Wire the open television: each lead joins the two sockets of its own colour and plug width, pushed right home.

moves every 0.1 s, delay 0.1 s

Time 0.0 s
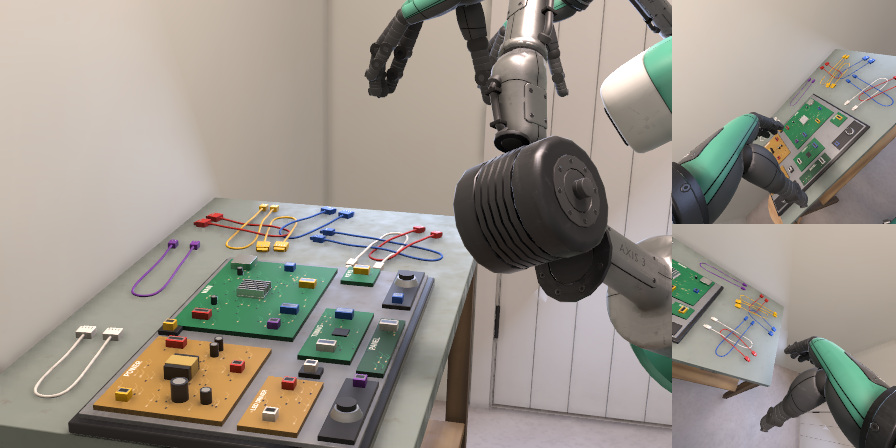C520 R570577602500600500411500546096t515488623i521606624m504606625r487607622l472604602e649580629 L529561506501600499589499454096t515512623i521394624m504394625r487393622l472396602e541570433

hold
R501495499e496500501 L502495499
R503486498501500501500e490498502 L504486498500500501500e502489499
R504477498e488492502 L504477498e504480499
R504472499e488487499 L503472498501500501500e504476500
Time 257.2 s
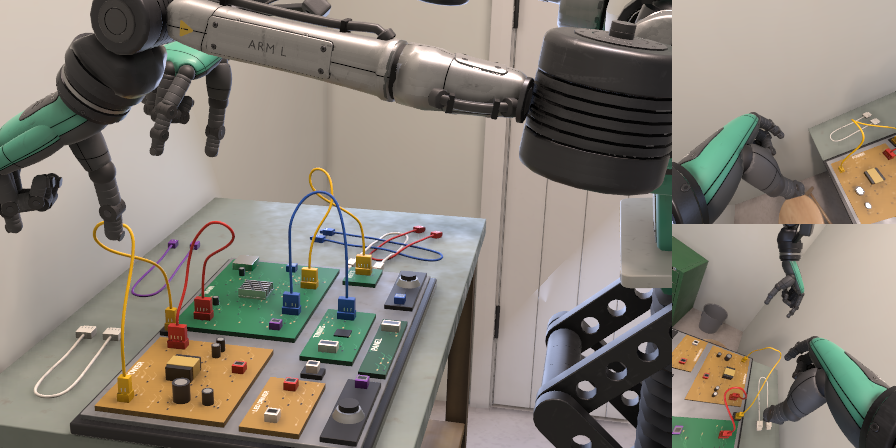C520 R463576506485597482446477419050t515501624i515589625m506544574r490540566l479539559e539533596 L442582448503597522598501479049t515498624i515410625m506457574r490459566l479461560e543543402

R519502511497523491500t500512500i500495500e515463510 L489540529500514500500t501488486i501511483e478497513
R520503512496525490500t500506500i500494500e517458506 L488544532501516500500t500489484i501511483e474497517
R521503512496526490500t500504500 L487544532501517500500t501490488i502510489
R521503513496526490500t500499500i500499500 L487546533500517500500t501489494i501510497
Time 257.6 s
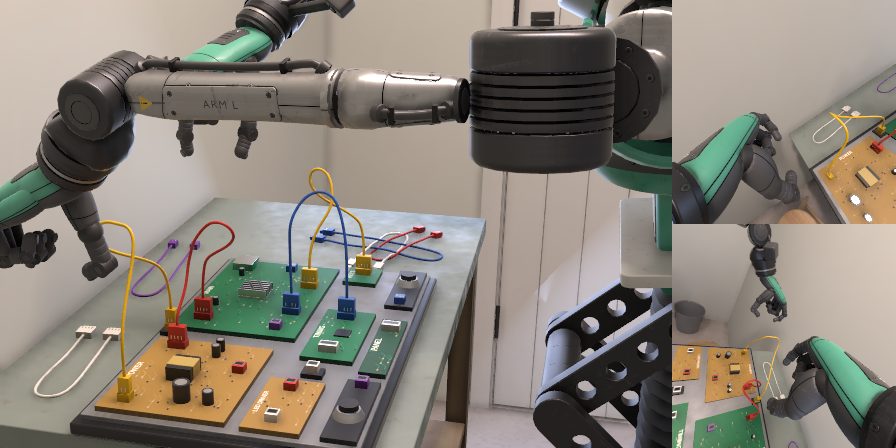C520 R471577511492598482419483444036t515511624i515580625m506544574r490540566l479539559e546516598 L438600461509597521590501457029t516484608i516423608m506457574r490459566l479461560e532543409

R521504513495526491500t500505500i500496500r500500499l500500499 L487545533500516500500t501490498i501511500
R521504513493527492500t500501500i500499500r500500501l501500500 L487544533500516500500t501489500i501511501
R522504513492527493500t500502500i500497500r500500501e515479499 L488543532500516500500i501505500
R522504513491527493500t500501500i500501500r500500501l500500501e513484501 L489537528500514500500i501505500
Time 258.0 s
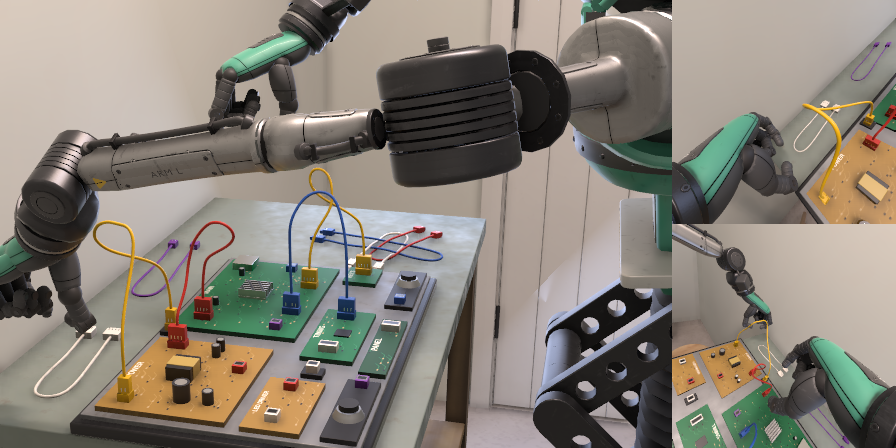C520 R480579516494597475402489481033t515513624i515578625m506544574r490540566l479539559e553505598 L432619474515597518577500437010t517472607i518436608m506457574r490459566l479461560e519551423

R521504513491526493500e511489504 L491529523500511500500t500496500
R519503512492524494500 L494519516501507500500t500503498i501506498m500500499r500500499l500499499
R518503510493521495500 L498511509500504501500t500502500i500501500m500499500r500501500l500499500
R514502507495516496500 L499504503t500500499
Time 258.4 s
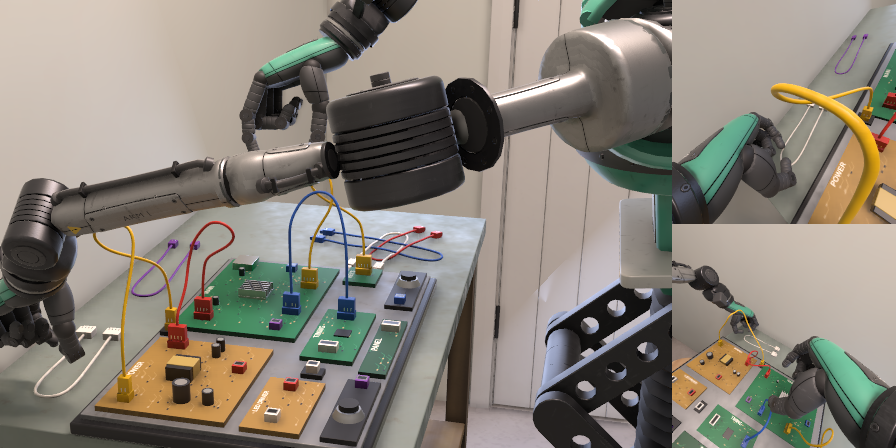C520 R488581521491594466402497517032t515514624i515579625m506544574r490540566l478539560e557502600 L430629482518597517569500428008t517471606i519440607m506457574r490459565l479461559e513558434

R509501504497511497500 Lt501494498i501504498m500500499r500500499l500500499
R504501502 Lt500498500i499499500m499500500r499500500l500501500
R501500501500502499500 Lt500499501
L500500500m500500501r500500501l500500501
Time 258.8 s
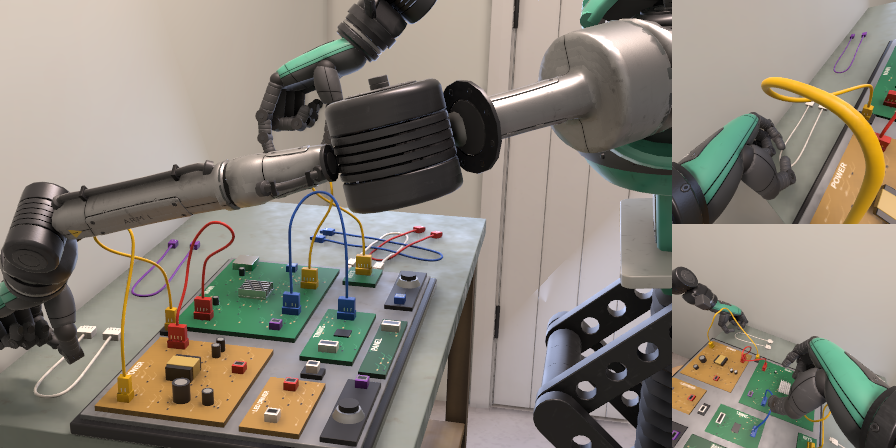C520 R491581523490593464404500528032t515514624i515579625m506544574r490540566l478539560e558501601 L430629482517597516569500428005t518468606i518440607m506456574r490460565l479461559e513558434

R501500500500500500500
R501500500 Li500499500
hold
L501503500500498500500
